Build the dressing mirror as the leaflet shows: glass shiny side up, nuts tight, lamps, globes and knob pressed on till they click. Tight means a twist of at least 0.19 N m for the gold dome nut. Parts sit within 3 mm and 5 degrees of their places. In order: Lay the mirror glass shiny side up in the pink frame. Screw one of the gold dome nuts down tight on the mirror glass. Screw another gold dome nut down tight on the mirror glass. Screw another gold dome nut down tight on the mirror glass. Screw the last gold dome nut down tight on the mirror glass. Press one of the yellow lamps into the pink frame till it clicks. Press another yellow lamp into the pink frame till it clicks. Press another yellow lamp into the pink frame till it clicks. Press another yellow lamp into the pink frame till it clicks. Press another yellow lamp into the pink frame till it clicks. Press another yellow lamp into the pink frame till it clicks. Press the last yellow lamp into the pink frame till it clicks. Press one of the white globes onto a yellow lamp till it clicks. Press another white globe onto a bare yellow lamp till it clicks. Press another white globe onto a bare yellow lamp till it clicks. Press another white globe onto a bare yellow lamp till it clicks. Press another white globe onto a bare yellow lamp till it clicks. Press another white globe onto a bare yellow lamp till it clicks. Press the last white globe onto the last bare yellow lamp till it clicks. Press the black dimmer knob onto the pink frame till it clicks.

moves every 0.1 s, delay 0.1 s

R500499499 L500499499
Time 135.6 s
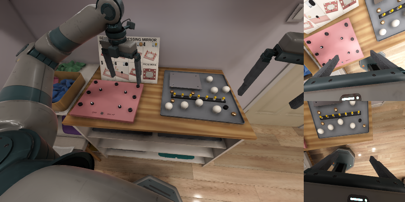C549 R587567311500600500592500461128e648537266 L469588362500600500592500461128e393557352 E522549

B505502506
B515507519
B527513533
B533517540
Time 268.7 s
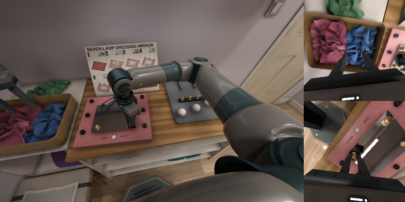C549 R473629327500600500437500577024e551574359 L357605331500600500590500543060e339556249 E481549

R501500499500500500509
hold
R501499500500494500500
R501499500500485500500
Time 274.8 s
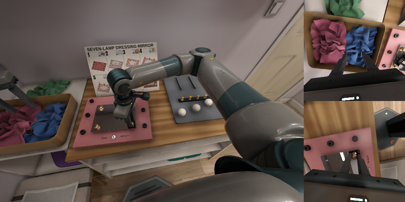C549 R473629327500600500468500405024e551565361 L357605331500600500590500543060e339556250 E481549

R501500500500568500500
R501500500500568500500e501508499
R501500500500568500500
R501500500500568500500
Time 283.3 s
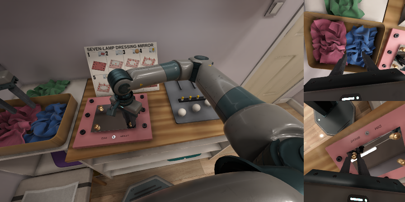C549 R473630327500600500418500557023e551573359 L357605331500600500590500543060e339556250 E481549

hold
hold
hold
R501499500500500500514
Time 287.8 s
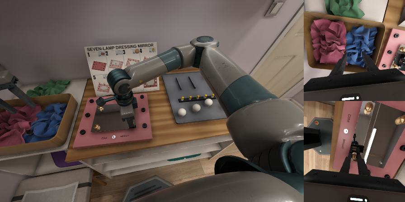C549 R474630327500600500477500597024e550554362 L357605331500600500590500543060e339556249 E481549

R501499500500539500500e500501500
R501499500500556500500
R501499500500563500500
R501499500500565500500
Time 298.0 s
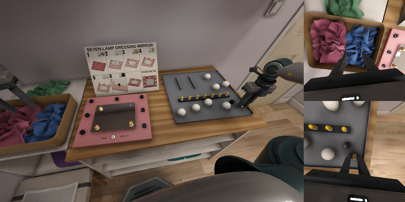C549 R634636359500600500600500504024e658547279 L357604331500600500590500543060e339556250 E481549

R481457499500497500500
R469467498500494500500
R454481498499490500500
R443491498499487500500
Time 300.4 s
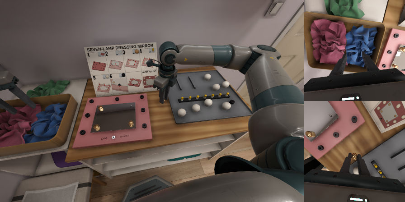C549 R513621357500600499561500580024e597558352 L357605331500600500590500543060e339556249 E481549

R437499498501483500500
R440500497500482500500
R446501498500484501500
R451502498501488501500
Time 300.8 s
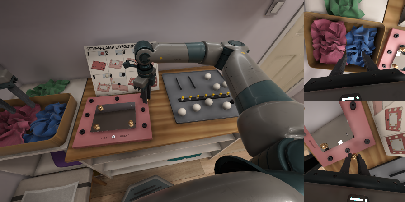C549 R490620356501600500543500590024e574557360 L357604331500600500590500543060e339556249 E481549

R458504498501493501500
R464505498
R474506499
R484506499
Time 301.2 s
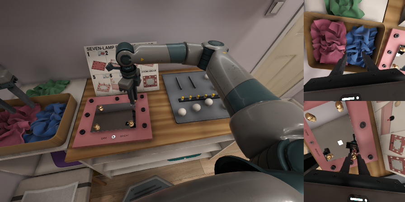C549 R474621356501600500533500594024e558558361 L357604331500600500590500543060e339556249 E481549

R493504499
hold
hold
hold
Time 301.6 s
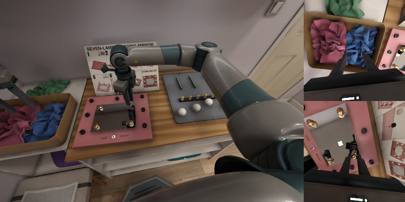C549 R470623356500600500533500594024e554559361 L357604331500600500590500543060e339556249 E481549

hold
R502499500
R503499500
R503499500
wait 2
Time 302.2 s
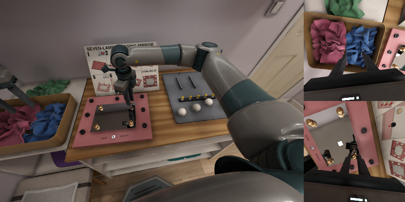C549 R470623356500600500533500594024e555559361 L357604331500600500590500543060e339556249 E481549

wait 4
R501504500
R501508500
R501510500
R501509499
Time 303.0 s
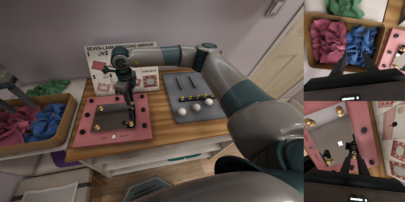C549 R470625356500600500533500594024e555560361 L357604331500600500590500543060e339556249 E481549

R501507499
R501506499
hold
hold
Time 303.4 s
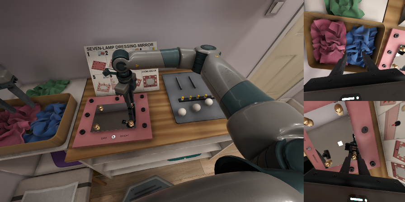C549 R470628356500600500533500594024e555562361 L357604331500600500590500543060e339556249 E481549

hold
R501501500500522500500
R501501500500544501500
R501501500500560501500
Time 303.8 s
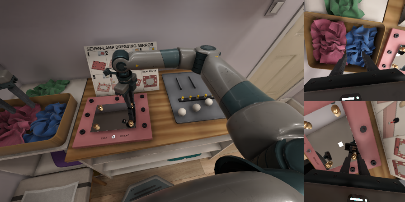C549 R470628356500600500545500589024e555562361 L357604331500600500590500543060e339556250 E481549

R501501500500564501500
R501501500500565500500
R501501500500566500500
R501501500500566500500
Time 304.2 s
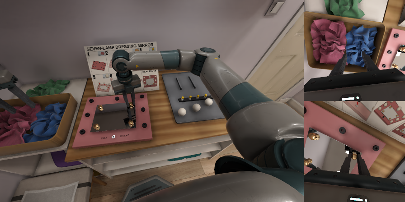C549 R470628356500600500594500533024e555564361 L357604331500600500590500543060e339556250 E481549

R501501500500566501500
R501501500500566501500
R501501500500566500500
R501501500500566500500
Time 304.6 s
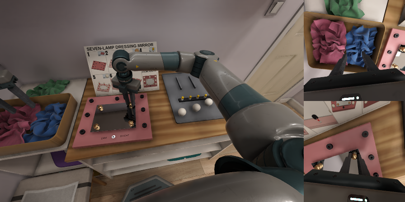C549 R470628356500600500590500455024e555567360 L357604331500600500590500543060e339556250 E481549

R501501500500566501500
R501501500500566501500
R501501500500566500500
R501501500500566500500
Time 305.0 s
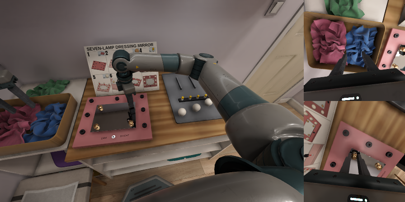C549 R470628356500600500531500405024e555570360 L357604331500600500590500543060e339556250 E481549

R501501500500566500500
R501501500500566500500
R501501500500566500500
R501501500500566500500
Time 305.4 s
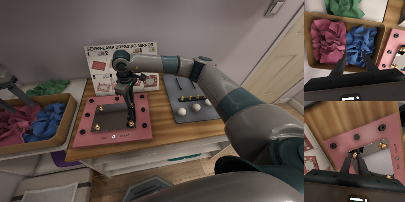C549 R470628356500600500454500411024e554573359 L357604331500600500590500543060e339556250 E481549

R501501500501566500500
R501501500501566500500
R501501500500566500500e499501499
R501501500500566500500
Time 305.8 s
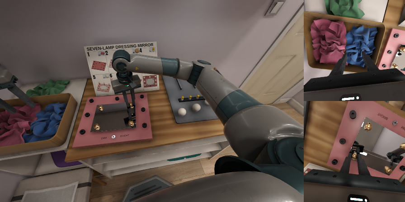C549 R470628356500600500404500471024e553577359 L357604331500600500590500543060e339556250 E481549

R501501500500566500500e498501499
R501501500500566500500
R501501500500566500500
R501501500500566500500
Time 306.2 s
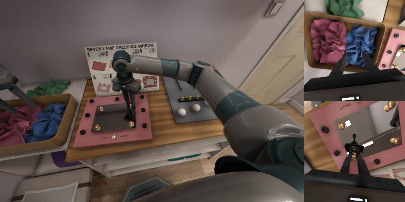C549 R470629356500600500412500548024e553578358 L357605331500600500590500543060e339556250 E481549

R501501500500562500500
R501501500500544500500
R501501500500523500500
hold
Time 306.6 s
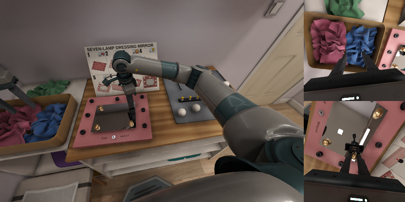C549 R470629356500600500460500591024e553582357 L357605331500600500590500543060e339556250 E481549

hold
hold
R501501500500500500515
R501501500500500500509
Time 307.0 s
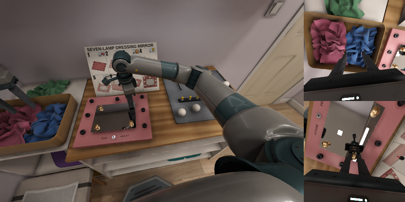C549 R470629356500600500463500593024e552582357 L357605331500600500590500543060e339556250 E481549

hold
hold
R502498499500499500500
R502498499500493500500e501490503
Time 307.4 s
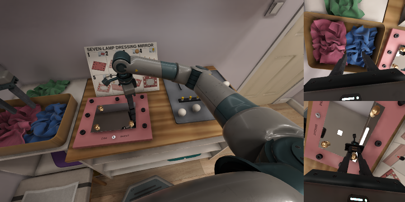C549 R470630356500600500463500593033e552583357 L357605331500600500590500543060e339556249 E481549

R501497499500483500500e504480506
R501498500500465500500
R501498499500449500500e504472507
R501499499500439501500e504473506
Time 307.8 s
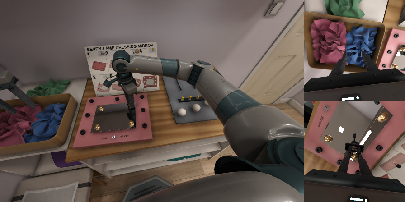C549 R470629356500600500439500579033e553577358 L357605331500600500590500543060e339556249 E481549

R501498499500435501500
R501499499500434500500
R501499500500434500500
R501499500500434500500
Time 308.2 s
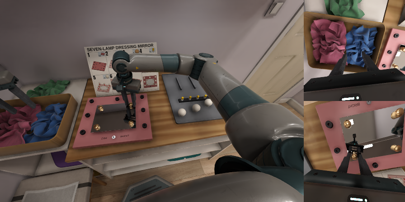C549 R470629356500600500401500513033e554570360 L357605331500600500590500543060e339556249 E481549

R501499500500434500500
R501499499500434500500
R502499499500435500500
R502499499500435500500
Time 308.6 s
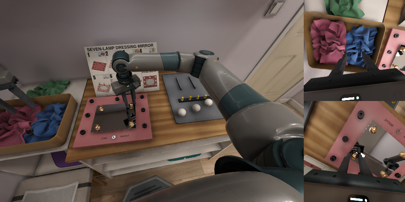C549 R470629356500600500422501437033e554567360 L357605331500600500590500543060e339556249 E481549

R501499500500434501500
R501499500499434500500
R501499499500434500500
R501499499500434500500
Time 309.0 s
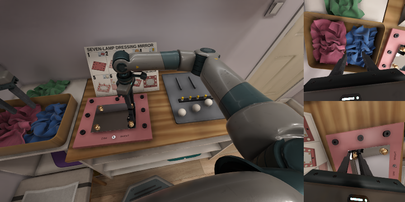C549 R470629357500600500491500400033e555565361 L357605331500600500590500543060e339556249 E481549

R501499499500434500500
R501499499500434500500
R501499499500434500500
R501499499500434500500
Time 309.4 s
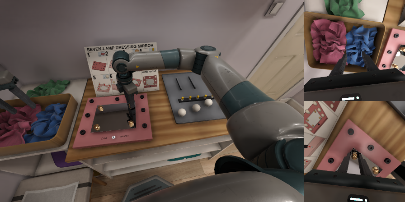C549 R470629356500600501565500424033e555563361 L357605331500600500590500543060e339556249 E481549

R501499500500434500500
R501499500500434500500
R501499500500434500500
R501499499500434500500e499492501
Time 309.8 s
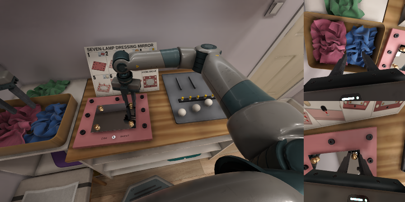C549 R470629356500600500600500495033e555561361 L357605331500600500590500543060e339556249 E481549

R501499499500434500500
R502499499500434500500
R501499499500434500500
R501499500500434500500
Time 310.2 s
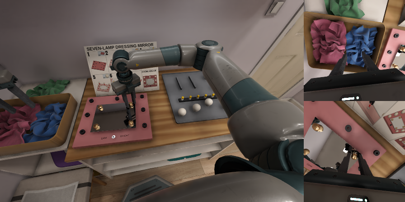C549 R470628356500600500573500568033e555558361 L357604331500600500590500543060e339556249 E481549

R501499500500438500500
R501499499500457500500
R501499499501478500500
hold
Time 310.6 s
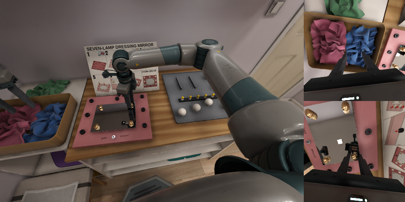C549 R470628356500600500516500599033e555557361 L357604331500600500590500543060e339556249 E481549

R501499499500498500467
R502500499500500500500
hold
hold
R502500500500504500500
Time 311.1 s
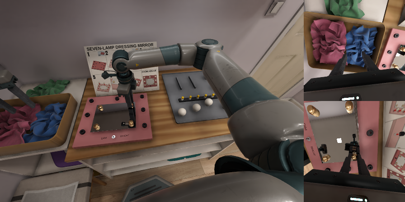C549 R470628356500600500513500599023e555557361 L357604331500600500590500543060e339556249 E481549

R502500500500523500500
R501500500500545500500
R501500500500561500500
R501500500500567500500
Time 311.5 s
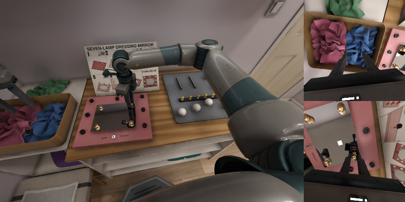C549 R470628356500600500536500593023e555557362 L357604331500600500590500543060e339556250 E481549

R501500500500568500500
R501500499500568500500e500502500
R501500499500569500500
R501500499500569501500
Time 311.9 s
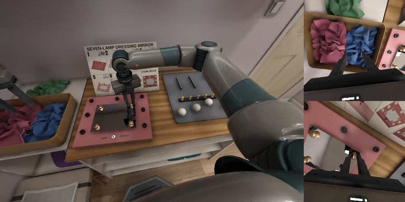C549 R470628356500600500593500538023e555559361 L357604331500600500590500543060e339556250 E481549

R501500499500568501500
R501500499500568500500
R501500499500568500500
R501500499500569500500
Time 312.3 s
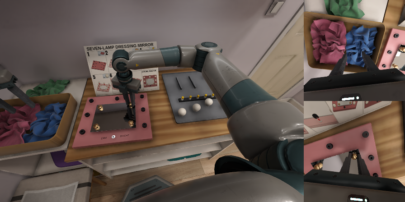C549 R470628356500600500590500457023e555560361 L357604331500600500590500543060e339555249 E481549

R501500499500569501500
R501500500500568501500
R501500500500568500500
R501500500500568500500
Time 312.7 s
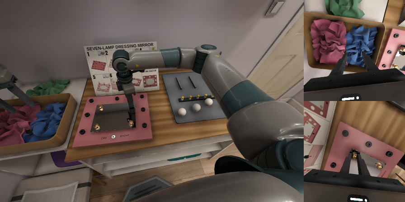C549 R470628356500600500528500404023e555562361 L357604331500600500590500543060e339555249 E481549

R501500500500569500500
R501500500501569500500
R501500500501568500500
R501500500500568500500
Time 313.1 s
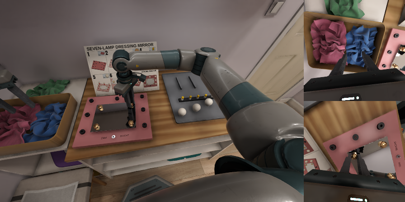C549 R470628356500600500448500415023e555564361 L357604331500600500590500543060e339555250 E481549

R501500500500568500500
R501500500500568500500
R501500500501568500500
R501500500501569500500
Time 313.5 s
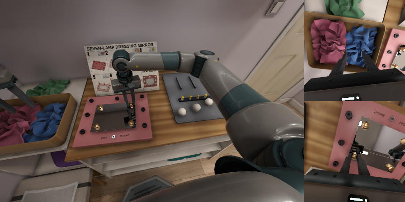C549 R470628356500600500402500481023e555567360 L357604331500600500590500543060e339555250 E481549

R501500500500569500500
R501500500500569500500
R501500500500568500500
R501500500500564500500
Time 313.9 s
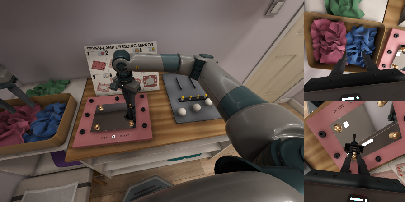C549 R470628356500600500420500560023e555571360 L357604331500600500590500543060e339555250 E481549

R501500500500545500500
R502500500500523500500
R502500500500508500500
hold
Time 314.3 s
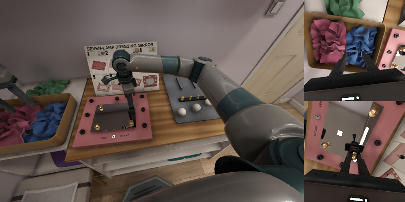C549 R470628356500600500467500594023e554573359 L357604331500600500590500543060e339555250 E481549

hold
R502500500500500500515
R501500500500500500510
hold
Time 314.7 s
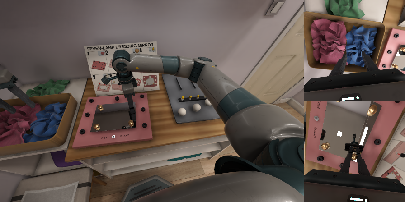C549 R470628356500600500469500595037e554574359 L357604331500600500590500543060e339555250 E481549

hold
R501498499500498500500
R501498499500492500500
R501499499500482500500
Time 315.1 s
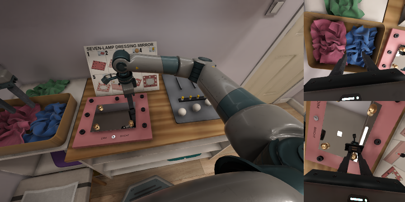C549 R470628356500600500468500595033e554574359 L357604331500600500590500543060e339555249 E481549

R501499499500465500500e500492501
R501499499500449500500
R501499500500438500500
R502499500500434500500
